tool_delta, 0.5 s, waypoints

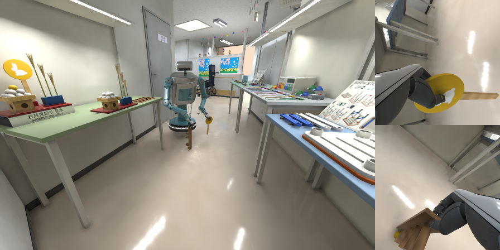R 31 702 1674, -9 100 3, 85 9 -52, 6, tips 14 32 124, 22 53 125, 4 55 125. L 315 689 1945, 41 88 24, -46 -2 89, 3, tips 14 -35 124, 19 -53 126, 3 -54 125. Base. Camera 1036, -1 37 93, 100 1 0

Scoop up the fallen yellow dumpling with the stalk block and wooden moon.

R500500499500500500494t506531487i497478488m500493496 L500500499500500500497t502477491i500517492m501508496 B473475500
